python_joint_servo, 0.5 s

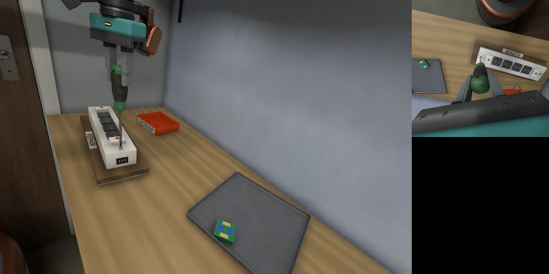R joints -5 -6 94 0 92 -36, 593 46 275, 0 0 -100, -66 75 0, 33. Camera 584 -435 389, 43 78 -45, 90 -39 19
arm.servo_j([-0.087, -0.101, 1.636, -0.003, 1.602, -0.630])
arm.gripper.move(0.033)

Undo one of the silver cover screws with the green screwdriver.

arm.servo_j([-0.088, -0.105, 1.640, -0.003, 1.599, 0.524])
arm.gripper.move(0.024)
